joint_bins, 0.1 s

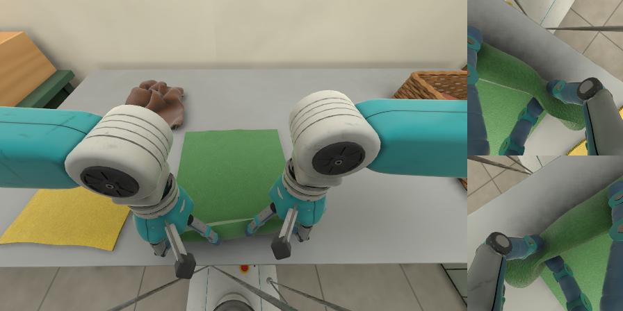R joints 36 27 -76 109 48 -91 69, 234 -103 57, -14 -4 -99, 95 27 -15, 5, tips 0 -12 121, 76 0 122, 0 7 118, -75 0 122. L joints 38 28 -82 112 48 -88 79, 214 106 56, -14 4 -99, -97 19 14, 4, tips 0 11 122, 76 0 122, 0 -6 118, -76 0 122. Torso joints 591. Base. Head 0 54. Camera 148 0 395, 58 0 -81, 0 -100 0

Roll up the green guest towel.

130 125 133 117 140 126 122 0 128 128 128 128 128 128 128 128 128 128 128 128 130 126 133 118 141 127 121 0 128 128 128 128 128 128 128 128 128 128 128 128 128 128 128 128 128 128
